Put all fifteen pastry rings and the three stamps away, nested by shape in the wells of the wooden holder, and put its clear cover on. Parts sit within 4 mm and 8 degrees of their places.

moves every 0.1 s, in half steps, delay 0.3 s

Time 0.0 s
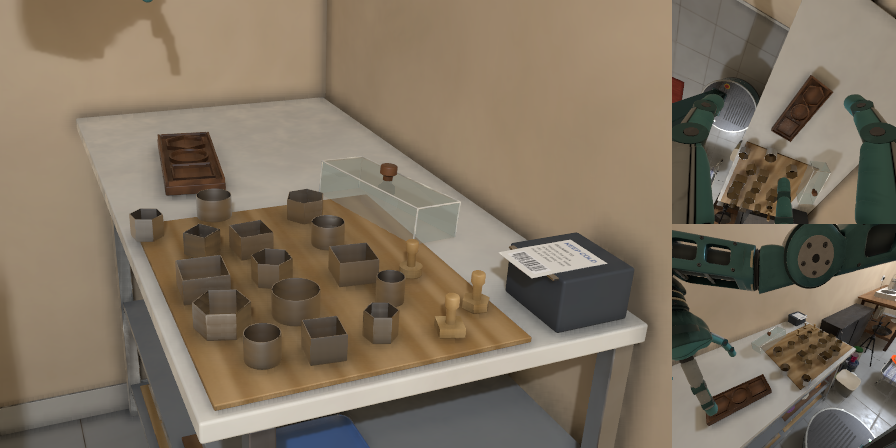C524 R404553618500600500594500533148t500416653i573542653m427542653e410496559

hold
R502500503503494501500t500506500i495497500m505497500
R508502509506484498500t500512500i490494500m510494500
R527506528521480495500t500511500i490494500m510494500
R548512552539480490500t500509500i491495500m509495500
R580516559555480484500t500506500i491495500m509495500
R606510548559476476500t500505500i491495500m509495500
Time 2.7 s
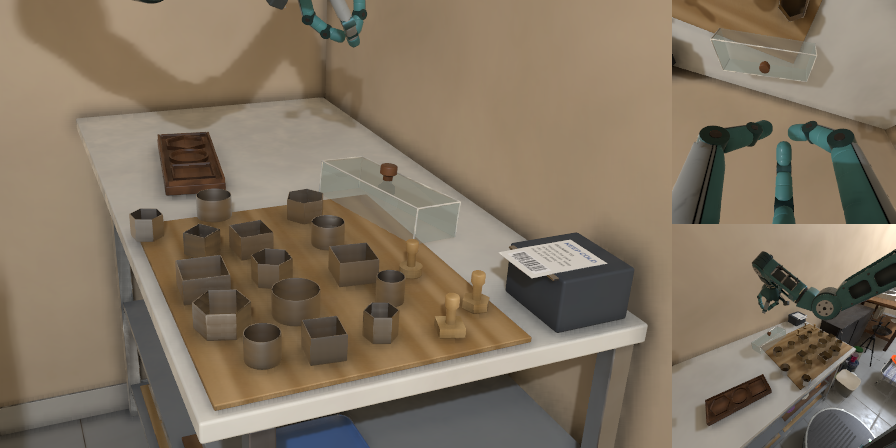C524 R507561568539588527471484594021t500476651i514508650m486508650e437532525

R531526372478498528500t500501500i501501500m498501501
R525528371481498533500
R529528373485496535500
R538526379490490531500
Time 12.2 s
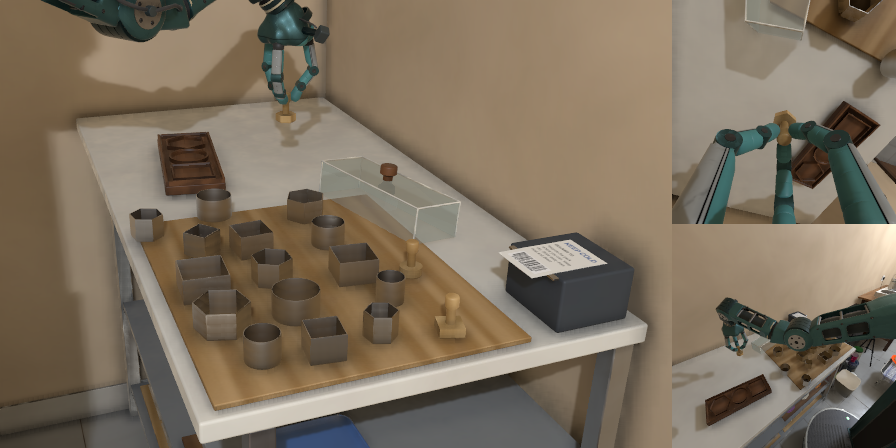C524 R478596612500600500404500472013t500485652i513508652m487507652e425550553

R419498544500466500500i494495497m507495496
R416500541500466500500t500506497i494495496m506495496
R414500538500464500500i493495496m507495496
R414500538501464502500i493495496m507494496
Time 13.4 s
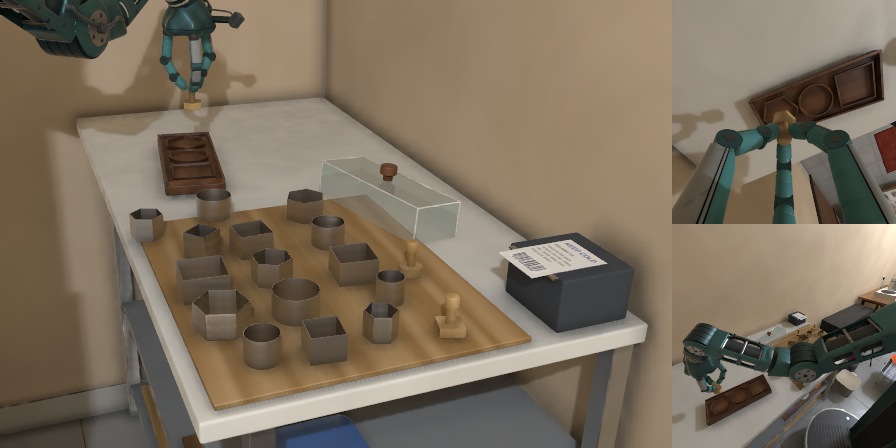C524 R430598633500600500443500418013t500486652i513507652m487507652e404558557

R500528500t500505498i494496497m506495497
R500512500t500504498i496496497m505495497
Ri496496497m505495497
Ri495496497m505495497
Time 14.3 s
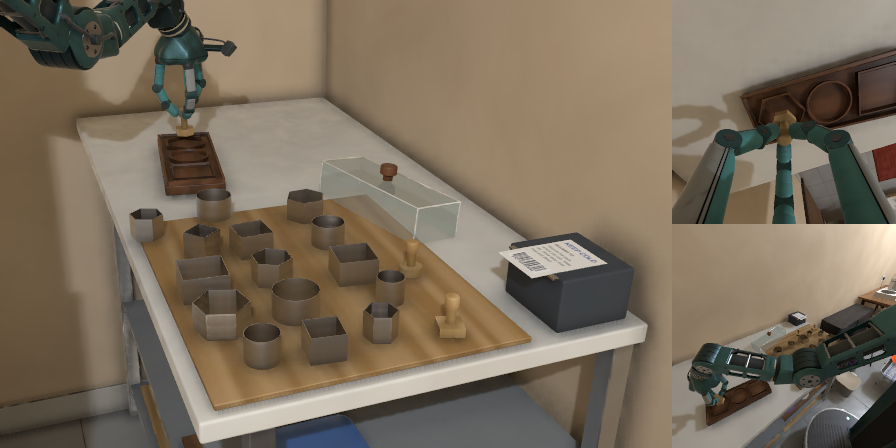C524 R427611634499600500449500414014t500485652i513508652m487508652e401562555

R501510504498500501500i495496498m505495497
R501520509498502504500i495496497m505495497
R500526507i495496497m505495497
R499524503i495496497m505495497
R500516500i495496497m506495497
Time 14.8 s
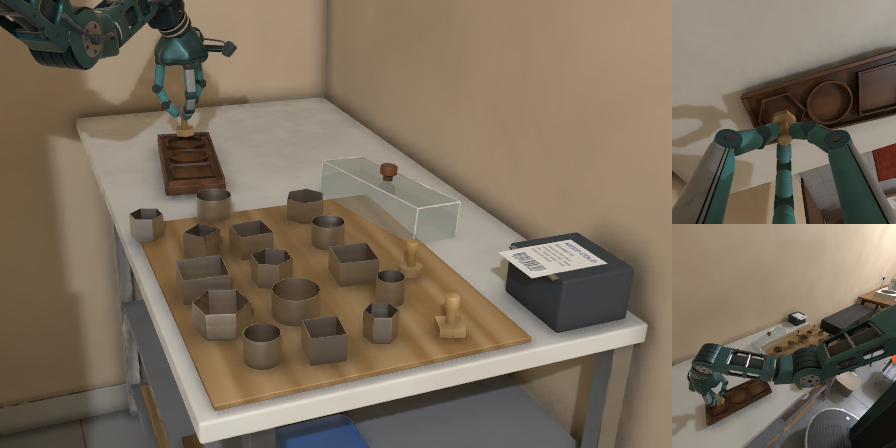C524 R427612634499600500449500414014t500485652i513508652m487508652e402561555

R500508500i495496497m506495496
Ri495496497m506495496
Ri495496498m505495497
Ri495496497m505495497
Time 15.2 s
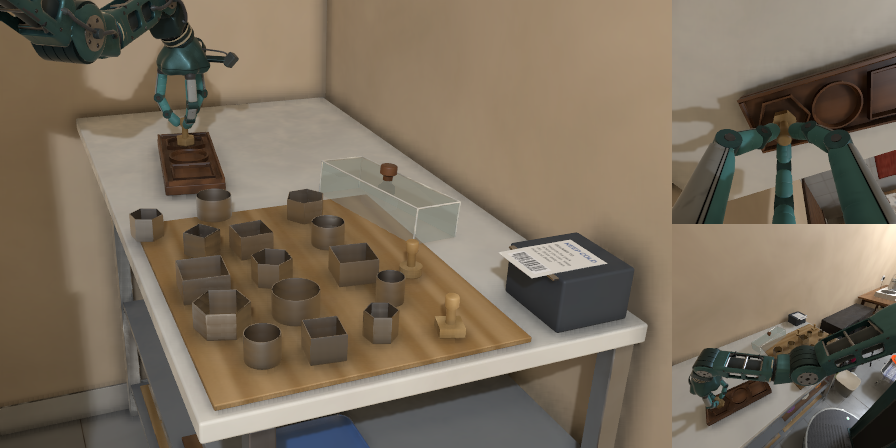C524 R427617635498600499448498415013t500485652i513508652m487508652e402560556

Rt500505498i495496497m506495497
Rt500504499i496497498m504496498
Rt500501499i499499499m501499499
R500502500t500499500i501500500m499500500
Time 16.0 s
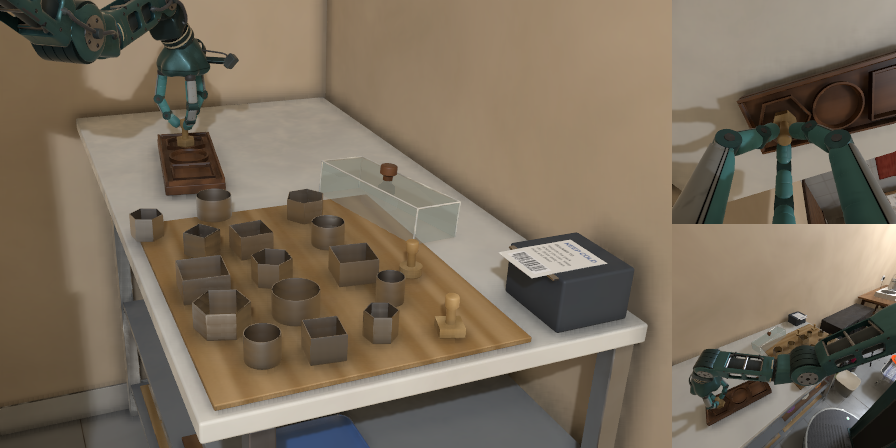C524 R427617635498600500448498415015t500485652i514508652m486508652e402560556

R503474498t500489500i509505500m490506500
R511456495500504500500t500485500i513507500m487508500
R540448484500516500500
R572450470500528500500
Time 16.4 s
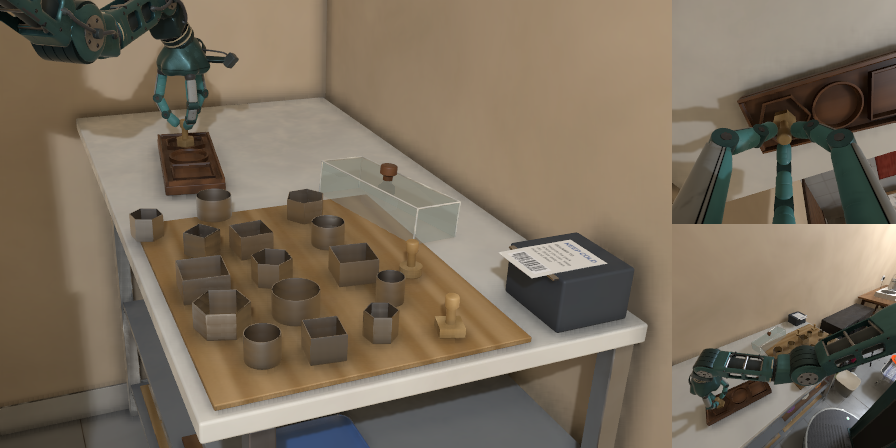C524 R427616635498600500448498415021t500481652i516509652m484509652e402560556

R592468458500536500500
R600488451500538500500
R598500444500538500500
R597500443502538499500
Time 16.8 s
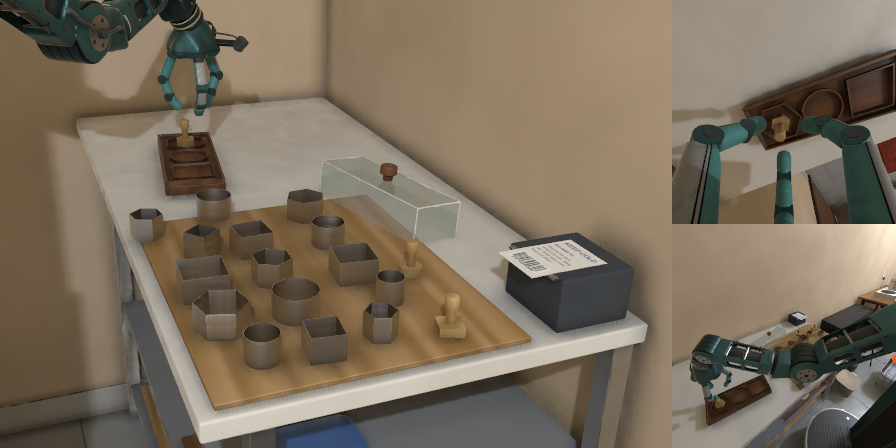C524 R435607632498600500439499420049t500467652i528516652m472516652e405560556

R594500440502538499500
R591500435500538500500
R590500430500538500500
R588500427499538498500
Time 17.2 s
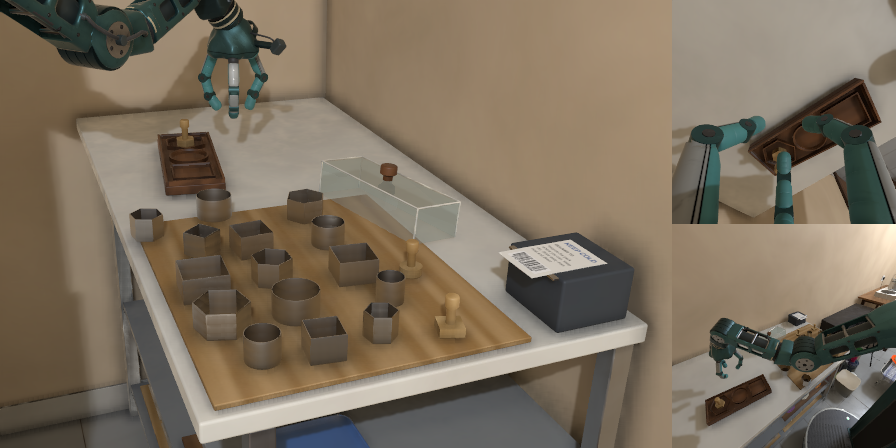C524 R455605621498600502420499440051t500466652i529517652m471517652e414561551

R583502423499538498500
R577500422501538497500
R575500419502538499500
R574500417499538498500
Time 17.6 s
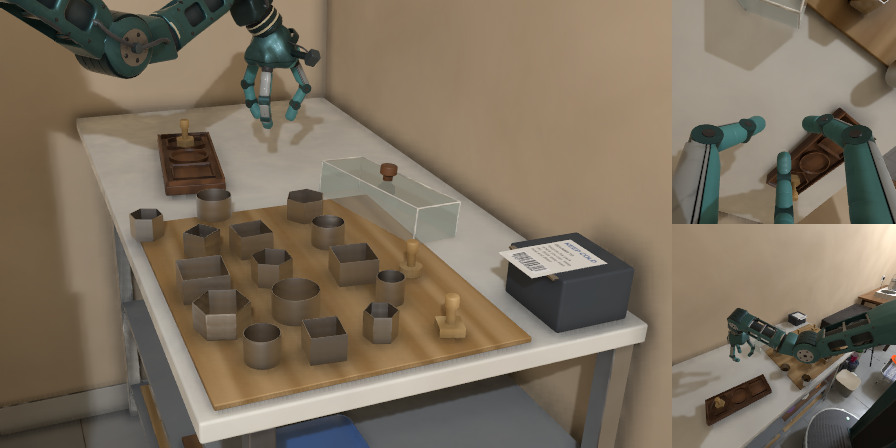C524 R474605606498600503407499464051t500466652i529517652m471517652e422562545

R569502413499538498500
R565500411499538498500
R562500406500538500500
R559500406500538500500
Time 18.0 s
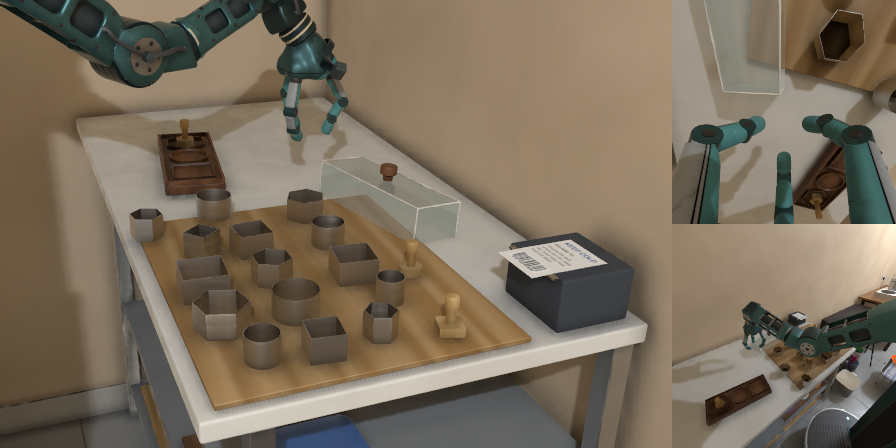C524 R490605590500600504400500491051t500466652i529517652m471517652e429563539

R555500404499538498500
R549500403499538498500
R545500400499538498500
R542500398499538498500
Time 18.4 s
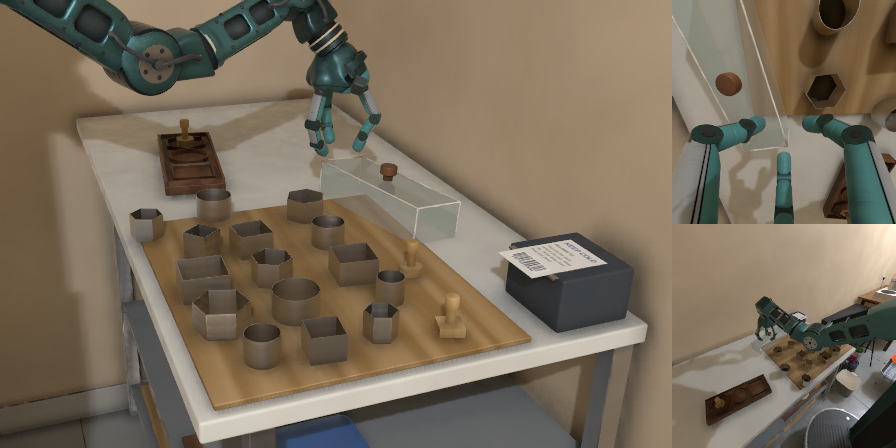C524 R503605570501600504402500518051t500466652i529517652m471517652e435564531

R538500396499538498500
R534500394499538498500
R529500395499538498500
R525500395499538498500
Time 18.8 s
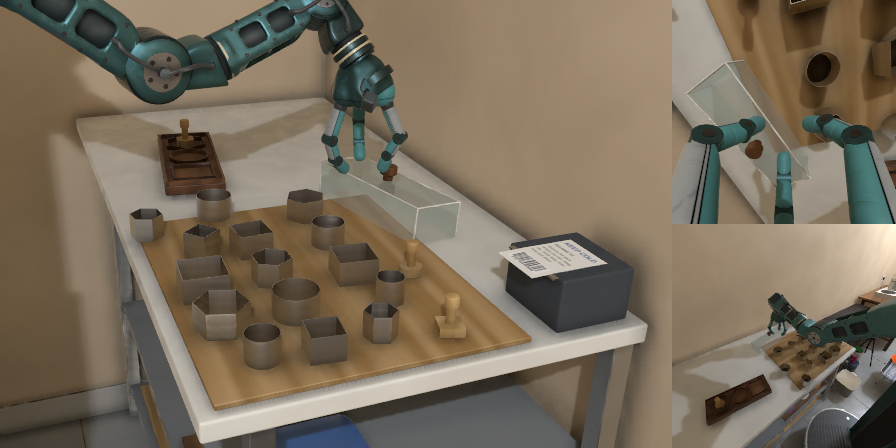C524 R513605550503600503410501545051t500466652i529517652m471517652e440564523

R521500393499538498500
R517500391497540499500
R511500393498538501500
R508500392500538500500
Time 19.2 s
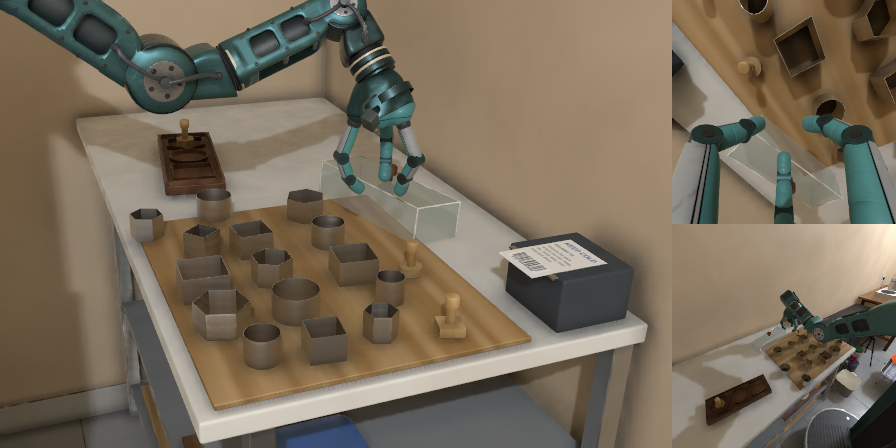C524 R519605528505600502426502567051t500466652i529517652m471517652e444565514

R503500391499538498500
R498502392497538499500
R494504392497538499500
R490510395497538499500
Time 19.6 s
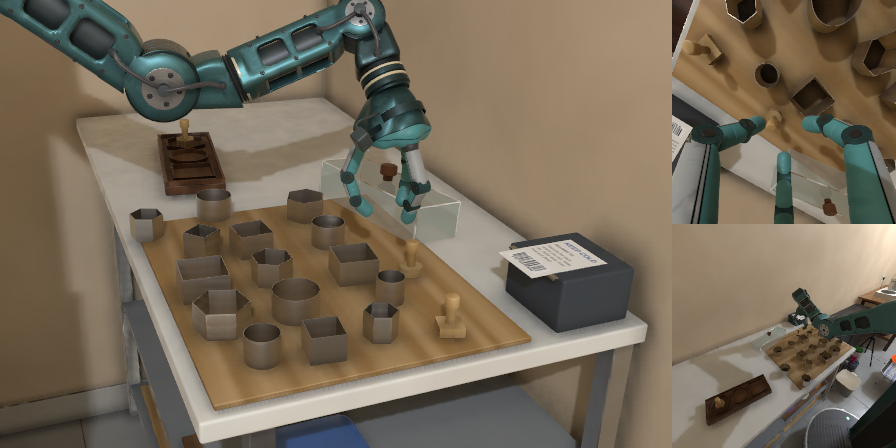C524 R522606505505600500448502585051t500466652i529517652m471517652e448565505

R486528403497536499500
R486544417500532500500
R488548440500526500500
R491538462499516498500
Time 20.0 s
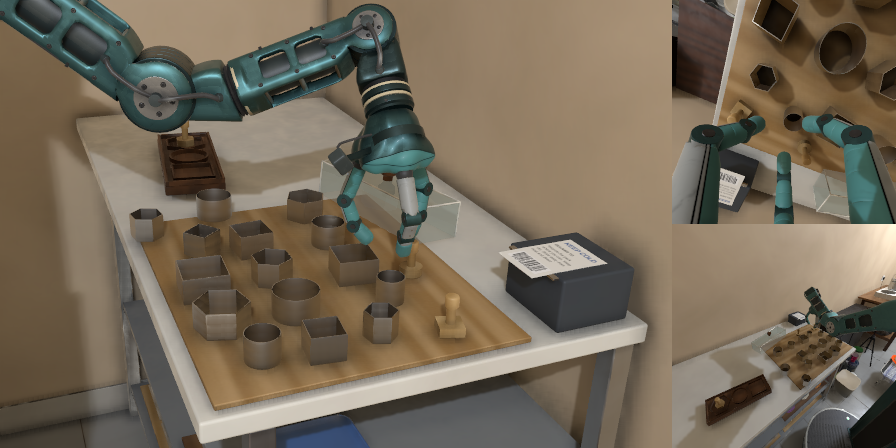C524 R521607482506600498473504596051t500466652i529517652m471517652e449565495

R495522482497508499500
R498510494
hold
R500500500500500500500
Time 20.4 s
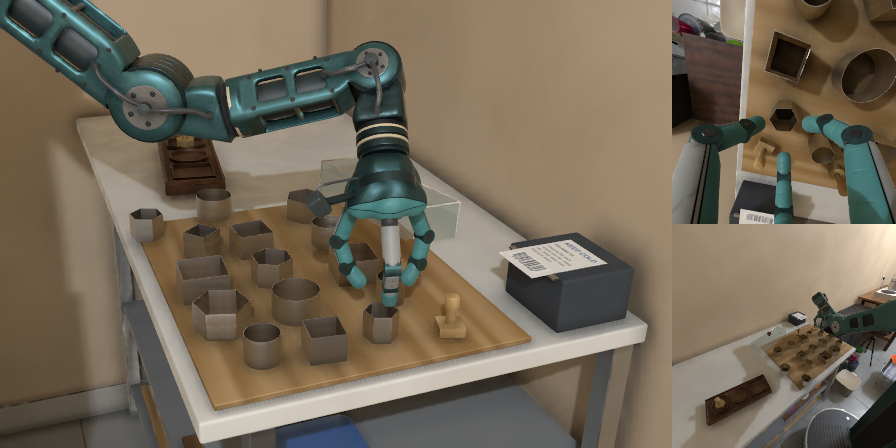C524 R519615469505600497491504600051t500466652i529517652m471517652e448566489

hold
hold
R497524502t500504500i496498500m504497500
R494544502500502500500
R494546502t500504500
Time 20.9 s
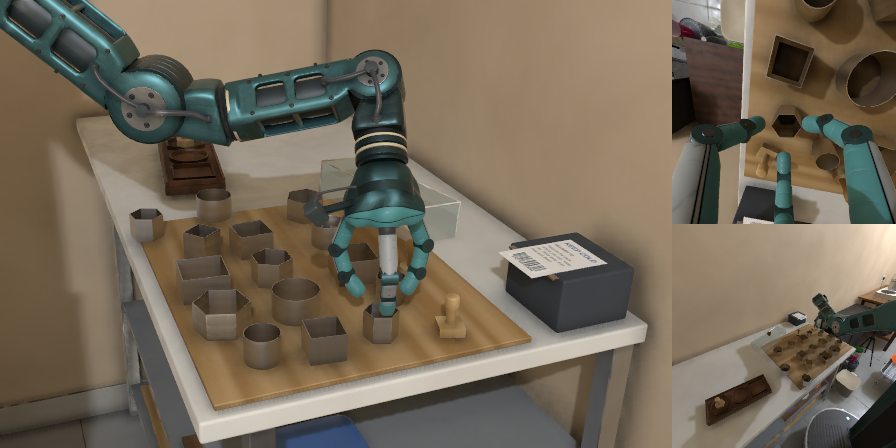C524 R518617468505600496493504600051t500466652i529517652m471517652e448566489

R500530500t500504500i496498500m504497500
Rt500504500i496498500m504497500
R500504500t500504500i496498500m504497500
Rt500504500i496498500m505497500
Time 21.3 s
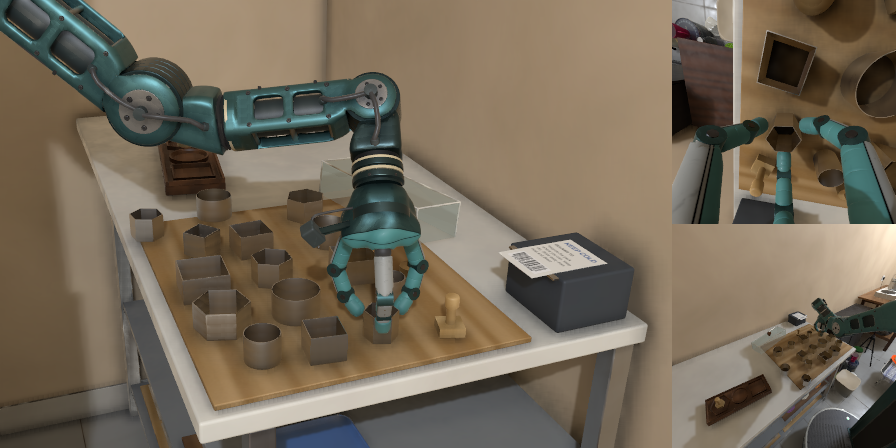C524 R518624468505600496494504600042t500470652i525515652m475515652e447567489

Rt500501500i499499500m502499499
Rt500503499i495497498m506497497
Rt500506497i492495496m509495495
Rm509495496
R500498500
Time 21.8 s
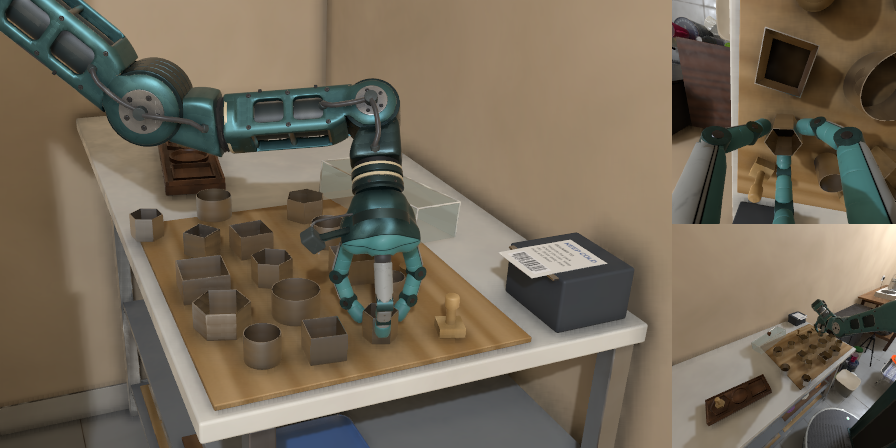C524 R518625468505600496494504600036t500474653i523513653m478513653e447567489

R500494500
R500480500t500503499i496497498m505497498
R500466500
R500452500
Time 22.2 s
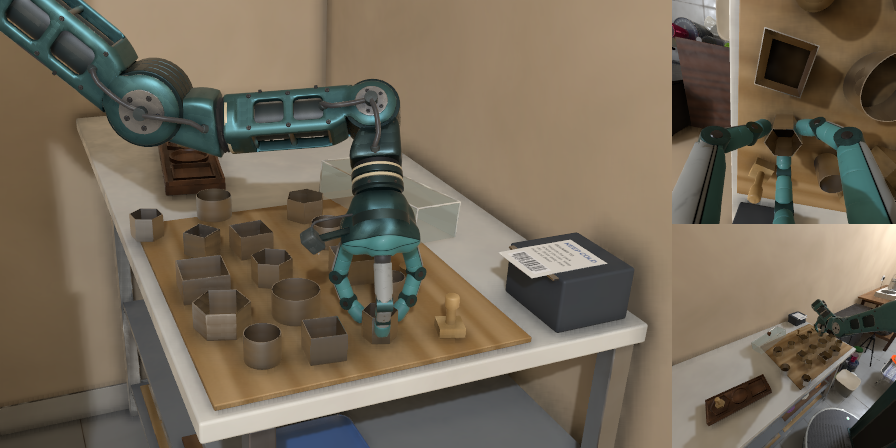C524 R518625468505600496494504600034t500474652i522513652m479512652e447567489

R500446500
R500452500
R500466500
R500482500
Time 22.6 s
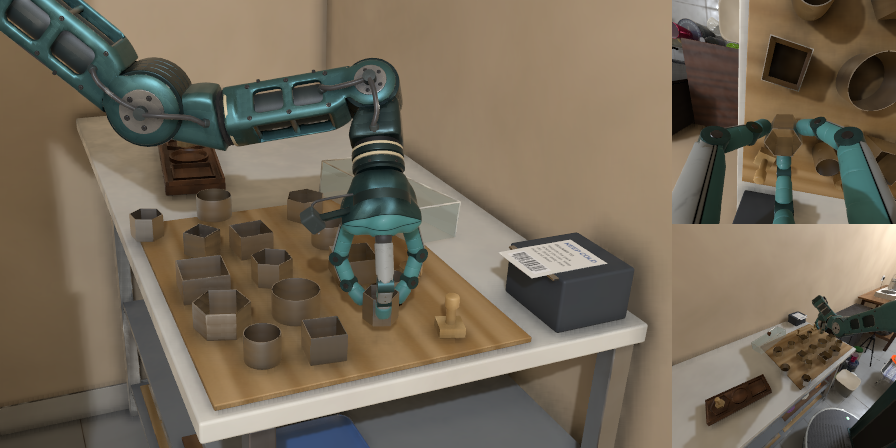C524 R518618468505600496494504600034t500474652i522513652m479512652e447567489

R500494500
hold
hold
R504484517500494500500
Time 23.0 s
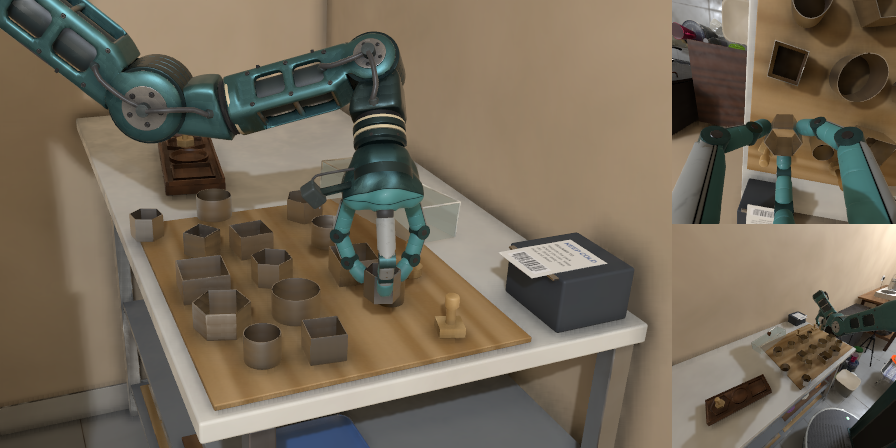C524 R518611468505600496494504600034t500474652i522513652m479512652e448566489

R509466538500488500500
R512454567500482500500
R513454589500476500500
R514468605500472500500
R510486610500472500500
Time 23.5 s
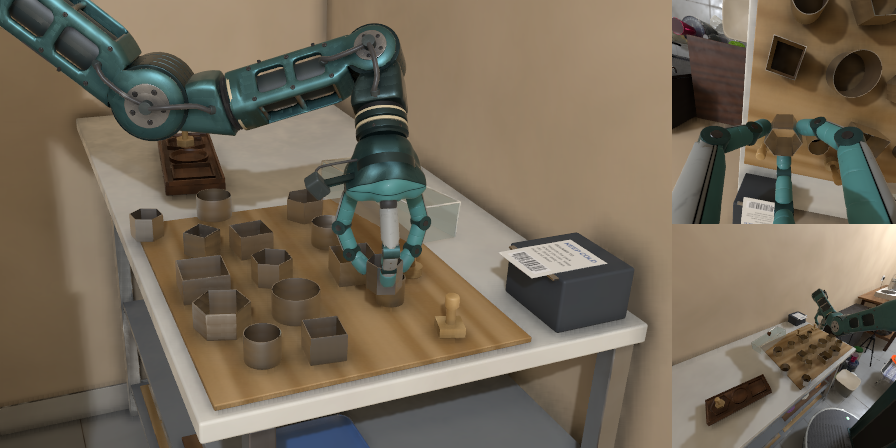C524 R519608472505600496490504599034t500474652i522513652m479512652e449565491

R505498613500472500500
R501500614500472500500
R495498615500472500500
R492498615502472499500
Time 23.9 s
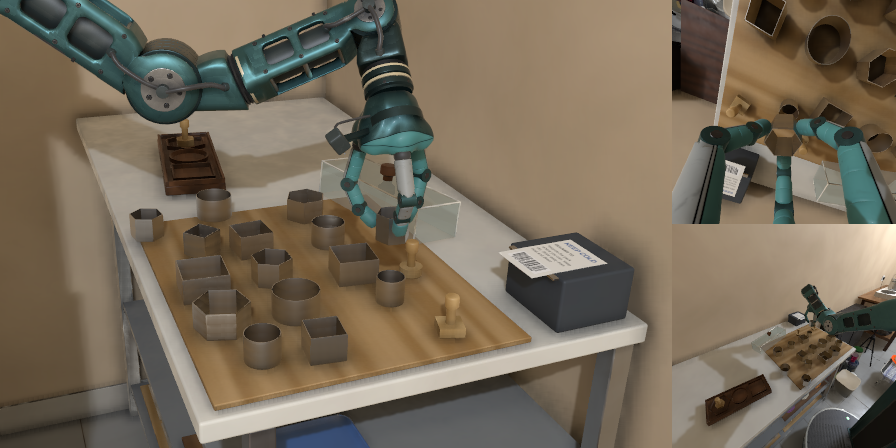C524 R521602492506600497472505596034t500474652i522513652m479512652e450563500

R486500614502472499500
R481500613502472499500
R475498612500472500500
R471498610501472502500
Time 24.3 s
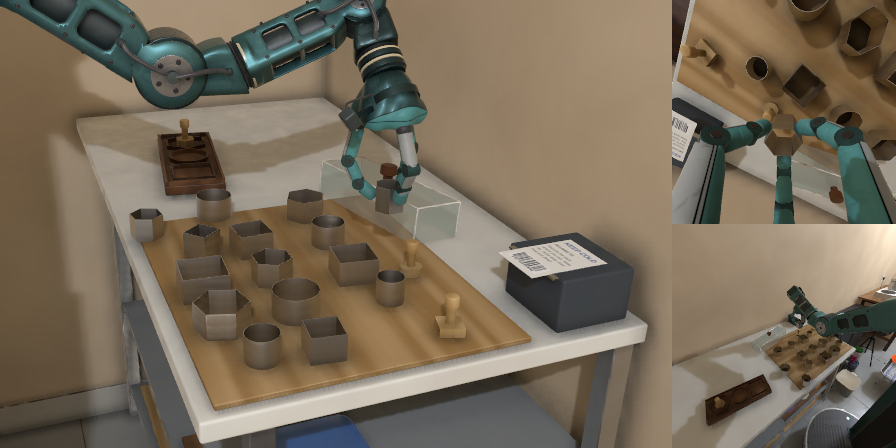C524 R521602516507600498453505588034t500474652i522513652m479512652e448562512

R467500608501472502500
R463500608502472499500
R457500607502472499500
R452498603500472500500
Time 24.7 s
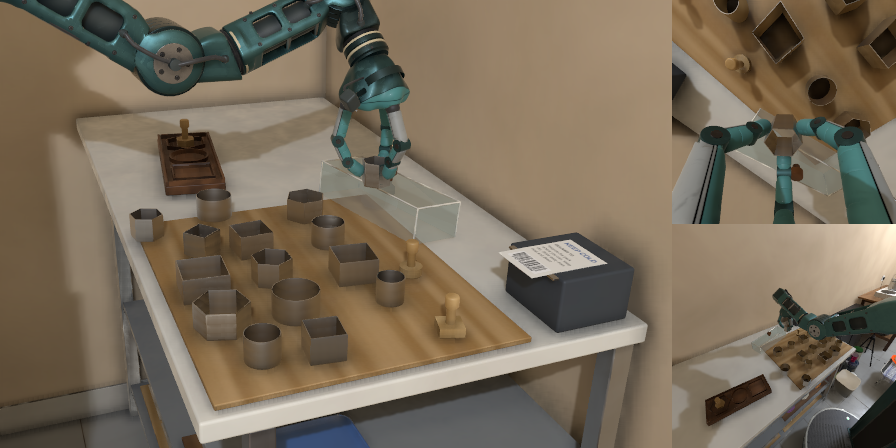C524 R516602539507600499436505577034t500474652i522513652m479512652e445560523

R448498601500472500500
R446498598502472499500
R441500597503472501500
R437500595501472502500t500504499i496496499m504497499
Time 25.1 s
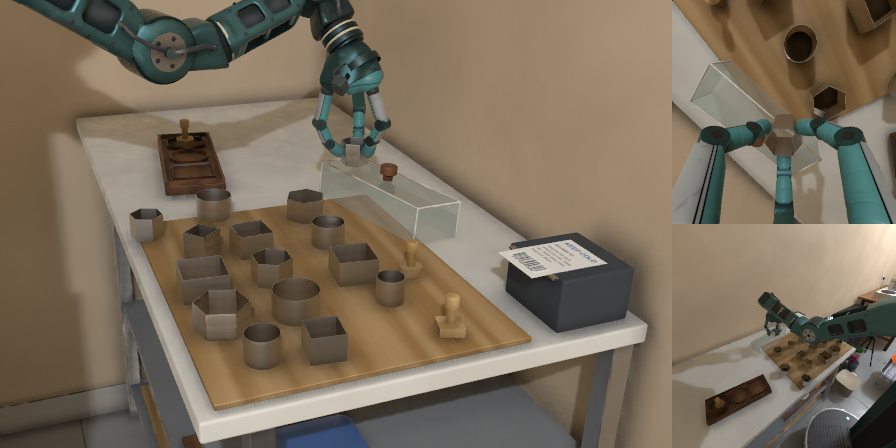C524 R508602561507600501422505562034t500474652i522513652m479512652e439559532

R433500593500472500500i496496499m504497499
R431498589500472500500i496496499m504496499
R425498586501472502500i496496498m505496498
R423498582501472502500i496496498m505496498
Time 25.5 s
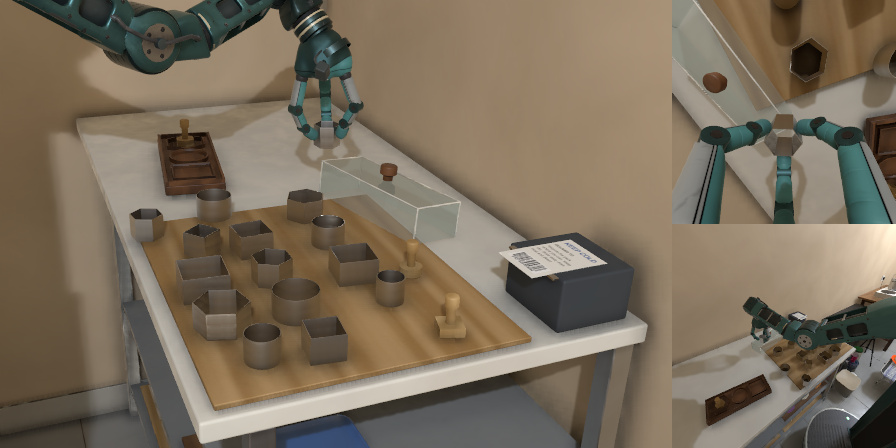C524 R496602582506600502411505545035t500474652i522513652m478512652e432558541

R419500580502472499500i496496498m505496498
R417500577502474499500i496496498m505496498
R412500573500474500500i496496498m505496498
R408498571501472502500i496496498m505496498
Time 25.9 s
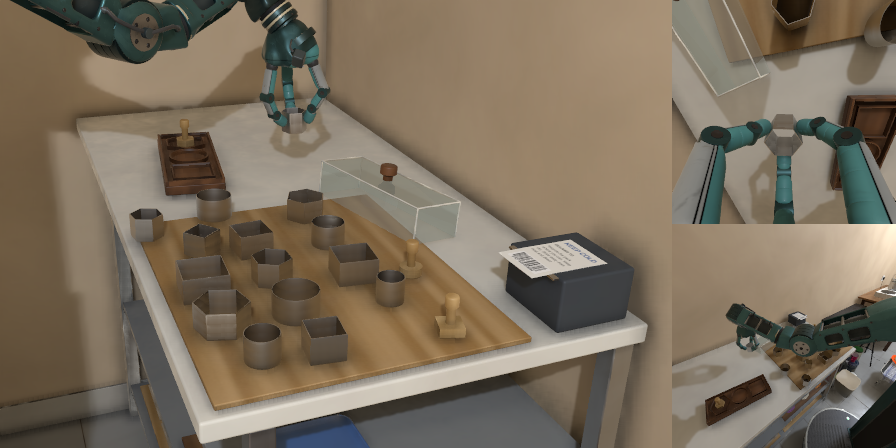C524 R480601600505600503404504526035t500474652i522513652m478513653e424557549

R407498567501472502500i496496498m505496498
R405498563501472502500i496496498m505496498
R402500558500474500500i496496498m505496498
R399500555500474500500i496496498m505496498
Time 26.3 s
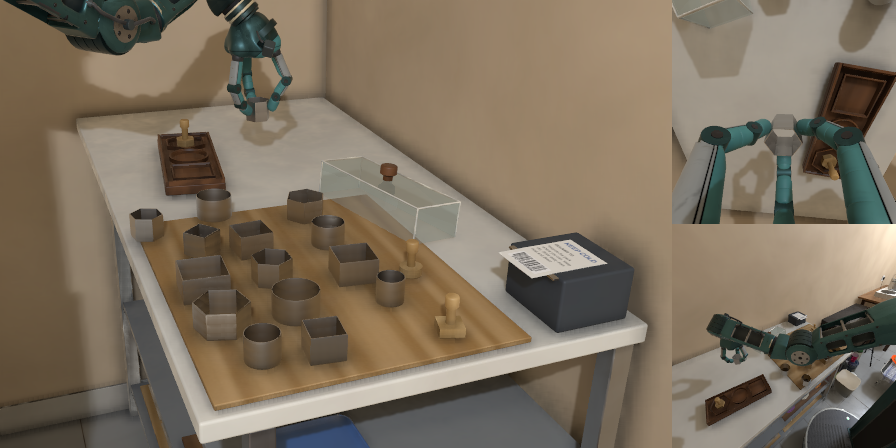C524 R462602616505600505400505507035t500474652i522513652m478513653e414556555

R402502548500474500500i496496498m505496498
R410506543501476502500i496496498m505496498
R434518528501482502500i496496498m505496498
R463526516503488501500i496496498m505496498
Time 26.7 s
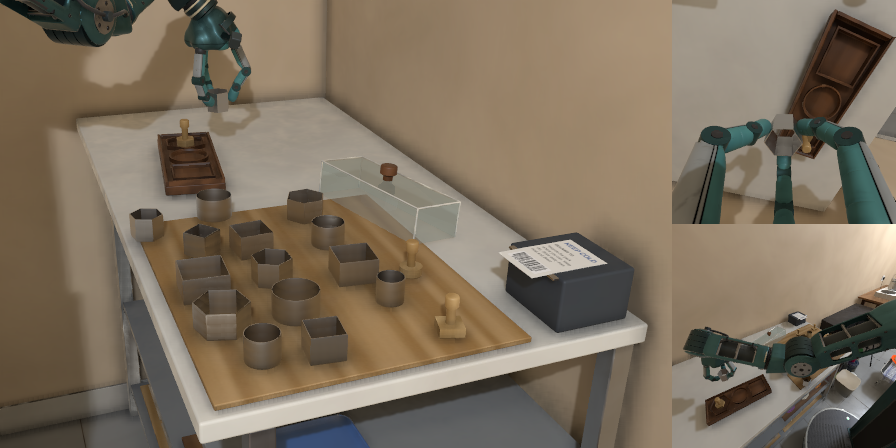C524 R442602628504600505401505488035t500474652i522513652m478513653e404554560

R486522505i495496498m505496498
R496510501i496496498m505496498
Ri496496498m505496498
Ri496496498m505496498
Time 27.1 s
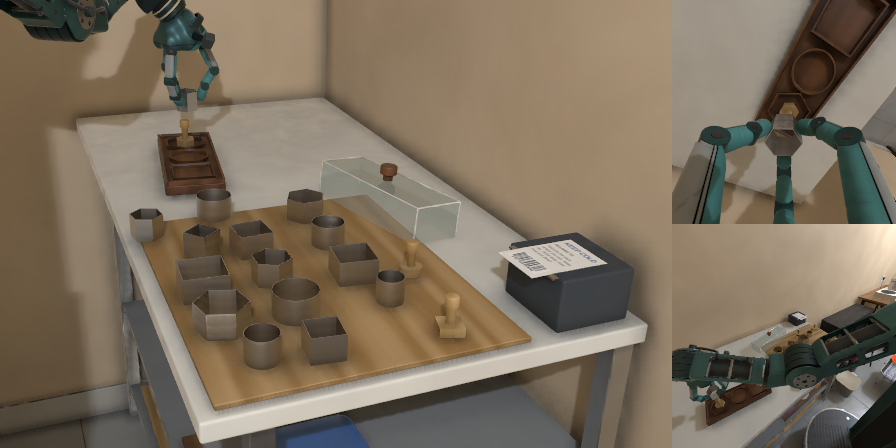C524 R428605635503600506403505474035t500474652i522513652m478513653e397554562

Ri496496498m505496498
Ri496496498m505496498
Ri496496498m505496498
Ri496496498m505496498
R500502500i496496498m505496498
